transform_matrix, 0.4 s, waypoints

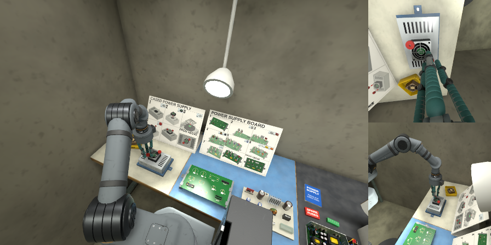R 426 -377 106, 0 0 -100, -63 78 0, 30. Base. Camera -24 92 877, 32 -69 -65, -91 -42 0
matrix: -0.780 -0.626 -0.002 0.426 -0.626 0.780 0.000 -0.377 0.002 0.001 -1.000 0.106; gripper: 0.030
base: 0.000 0.000 0.000

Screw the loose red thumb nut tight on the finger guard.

matrix: -0.002 -1.000 -0.001 0.426 -1.000 0.002 -0.001 -0.377 0.001 0.001 -1.000 0.106
